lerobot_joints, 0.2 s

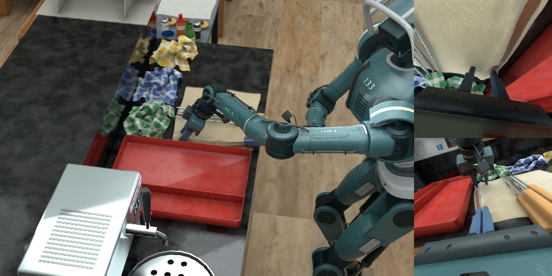R joints 33 1 -76 105 -43 -90 -111, 458 76 25, 98 1 -20, 1 -100 1, 2. L joints 89 14 -96 62 68 -66 54, 670 78 17, 48 0 -88, 0 100 0, 35. Torso joints 414. Base. Camera 372 1545 1359, 11 -73 -67, -99 -16 1
{"right_j1.pos": 33.5, "right_j2.pos": 0.5, "right_j3.pos": -76.1, "right_j4.pos": 104.8, "right_j5.pos": -42.8, "right_j6.pos": -90.2, "right_j7.pos": -110.5, "right_grip.pos": 2, "left_j1.pos": 88.7, "left_j2.pos": 14.2, "left_j3.pos": -95.9, "left_j4.pos": 62.2, "left_j5.pos": 68.4, "left_j6.pos": -65.7, "left_j7.pos": 54.3, "left_grip.pos": 32, "t1.pos": 413.6, "forward.pos": 0.0, "left.pos": 0.0, "turn_left.pos": 0.0}

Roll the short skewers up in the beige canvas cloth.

{"right_j1.pos": 33.5, "right_j2.pos": 0.5, "right_j3.pos": -76.0, "right_j4.pos": 104.8, "right_j5.pos": -42.8, "right_j6.pos": -90.2, "right_j7.pos": -110.5, "right_grip.pos": 4, "left_j1.pos": 88.5, "left_j2.pos": 13.5, "left_j3.pos": -95.9, "left_j4.pos": 61.7, "left_j5.pos": 68.3, "left_j6.pos": -65.7, "left_j7.pos": 54.6, "left_grip.pos": 29, "t1.pos": 413.5, "forward.pos": 0.0, "left.pos": -0.1, "turn_left.pos": 0.0}
